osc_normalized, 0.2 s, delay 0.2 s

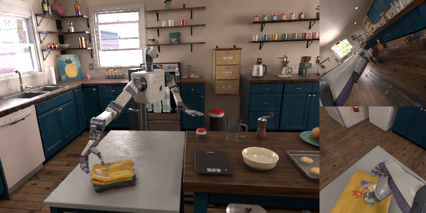R 394 -904 901, 57 -4 -82, -53 -78 -34, 68, tips 15 5 124, 21 88 125, 4 88 125, -13 89 122, -27 91 109. L 337 298 771, 49 -10 -87, -87 6 -50, 29, tips 56 -104 74, 27 -143 97, 5 -154 102, -18 -145 97, -40 -123 85. Base. Camera 1265 -1487 1481, -58 77 -27, 80 59 -4

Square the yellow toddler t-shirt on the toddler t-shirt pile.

[-0.007, 0.022, 0.067, -0.044, 0.060, 0.018, -0.43, 0.000, 0.000, 0.000, 0.000, 0.000, 0.000, 0.000, 0.000, 0.000, 0.000, 0.000, 0.000, 0.000, 0.000, 0.000, 0.000, 0.000, 0.000, 0.000, 0.000, 0.000, 0.39, 0.000, 0.000, 0.000, 0.000, 0.000, 0.000, 0.000, 0.000, 0.000, 0.000, 0.000, 0.000, 0.000, 0.000, 0.000, 0.000, 0.000, 0.000]
